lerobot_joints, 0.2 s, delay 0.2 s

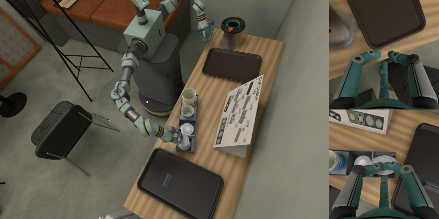R joints 111 75 -106 57 -84 79 -124, 552 -625 149, 60 24 -76, -7 -94 -34, 2, tips 0 -9 144, 7 2 143, -10 5 145. L joints 117 62 -110 138 -119 69 -17, 428 194 111, 41 -31 -86, 12 -91 39, 20, tips 0 18 147, 15 -9 147, -15 -9 146. Torso joints 235. Base. Camera 728 -871 1130, -31 35 -89, 90 42 -15
{"right_j1.pos": 111.4, "right_j2.pos": 75.4, "right_j3.pos": -105.6, "right_j4.pos": 57.3, "right_j5.pos": -83.5, "right_j6.pos": 78.8, "right_j7.pos": -124.5, "right_grip.pos": 2, "right_thumb_x.pos": 0.0, "right_thumb_y.pos": -9.3, "right_thumb_z.pos": 144.5, "right_index_x.pos": 6.8, "right_index_y.pos": 1.7, "right_index_z.pos": 143.2, "right_middle_x.pos": -9.7, "right_middle_y.pos": 5.5, "right_middle_z.pos": 145.0, "left_j1.pos": 117.2, "left_j2.pos": 62.0, "left_j3.pos": -110.4, "left_j4.pos": 138.3, "left_j5.pos": -119.0, "left_j6.pos": 69.4, "left_j7.pos": -16.8, "left_grip.pos": 14, "left_thumb_x.pos": 0.0, "left_thumb_y.pos": 18.5, "left_thumb_z.pos": 146.9, "left_index_x.pos": 15.2, "left_index_y.pos": -8.6, "left_index_z.pos": 146.5, "left_middle_x.pos": -15.3, "left_middle_y.pos": -8.6, "left_middle_z.pos": 146.2, "t1.pos": 235.1, "forward.pos": 0.0, "left.pos": 0.0, "turn_left.pos": 0.0}

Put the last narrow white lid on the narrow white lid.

{"right_j1.pos": 109.0, "right_j2.pos": 75.9, "right_j3.pos": -105.2, "right_j4.pos": 57.7, "right_j5.pos": -82.0, "right_j6.pos": 76.3, "right_j7.pos": -124.5, "right_grip.pos": 0, "right_thumb_x.pos": 0.0, "right_thumb_y.pos": -4.2, "right_thumb_z.pos": 142.0, "right_index_x.pos": -1.2, "right_index_y.pos": 0.7, "right_index_z.pos": 139.2, "right_middle_x.pos": 0.1, "right_middle_y.pos": -0.6, "right_middle_z.pos": 139.6, "left_j1.pos": 117.2, "left_j2.pos": 62.0, "left_j3.pos": -110.4, "left_j4.pos": 138.3, "left_j5.pos": -119.0, "left_j6.pos": 69.4, "left_j7.pos": -16.8, "left_grip.pos": 14, "left_thumb_x.pos": 0.0, "left_thumb_y.pos": 18.7, "left_thumb_z.pos": 146.3, "left_index_x.pos": 15.2, "left_index_y.pos": -8.6, "left_index_z.pos": 146.8, "left_middle_x.pos": -15.3, "left_middle_y.pos": -8.7, "left_middle_z.pos": 146.2, "t1.pos": 235.1, "forward.pos": 0.0, "left.pos": 0.0, "turn_left.pos": 0.0}
